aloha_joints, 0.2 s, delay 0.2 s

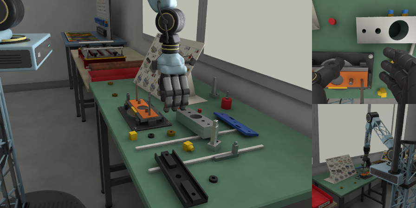R joints -1 39 -19 118 25 26 47, 614 -146 87, 1 -2 -100, 13 -99 2, 78, tips 0 -54 177, 30 48 179, 0 47 178, -30 47 178. Torso joints 606. Base. Camera 371 -1009 423, 20 91 -36, 98 -21 1
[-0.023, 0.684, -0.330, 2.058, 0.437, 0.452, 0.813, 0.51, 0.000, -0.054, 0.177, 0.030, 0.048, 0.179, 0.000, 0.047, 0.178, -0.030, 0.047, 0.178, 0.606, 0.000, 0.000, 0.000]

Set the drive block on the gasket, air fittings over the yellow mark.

[-0.117, 0.751, -0.481, 1.975, 0.589, 0.529, 1.215, 0.48, 0.000, -0.050, 0.175, 0.030, 0.046, 0.179, 0.000, 0.045, 0.178, -0.030, 0.045, 0.178, 0.606, 0.000, 0.000, 0.000]
